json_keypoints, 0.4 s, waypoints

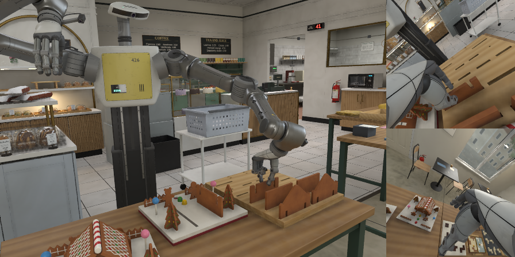R 603 -200 1323, 0 0 -100, 100 0 0, 104, tips 9 -10 133, 25 112 135, 7 113 135, -11 113 131. L 564 473 893, -5 -2 -100, 93 37 -5, 9, tips 16 -32 134, 17 -68 135, 7 -47 80, -11 -43 71. Base. Camera 1492 -14 1298, -96 22 -19, 23 97 -4
{"right": {"points": [603.0, -199.5, 1442.8, 540.9, -199.7, 1323.0, 664.6, -199.7, 1322.7], "thumb": [8.8, -10.0, 133.1], "index": [24.9, 112.2, 134.9], "middle": [6.5, 112.7, 135.3], "ring": [-11.4, 113.1, 131.3]}, "left": {"points": [569.5, 475.8, 1013.3, 577.1, 478.4, 892.7, 550.1, 467.6, 894.3], "thumb": [15.6, -32.4, 134.0], "index": [16.7, -68.3, 135.4], "middle": [7.1, -47.2, 79.8], "ring": [-10.8, -43.3, 71.1]}, "base": [0.0, 0.0, 0.000]}

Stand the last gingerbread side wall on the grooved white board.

{"right": {"points": [603.1, -199.4, 1442.8, 541.0, -199.5, 1322.9, 664.7, -199.5, 1322.7]}, "left": {"points": [568.6, 475.6, 991.5, 576.2, 478.3, 870.9, 549.6, 467.7, 872.4], "thumb": [15.4, -33.0, 133.9], "index": [16.5, -68.1, 135.3], "middle": [6.3, -46.9, 79.7], "ring": [-10.8, -43.5, 70.8]}, "base": [0.1, -0.1, 0.000]}
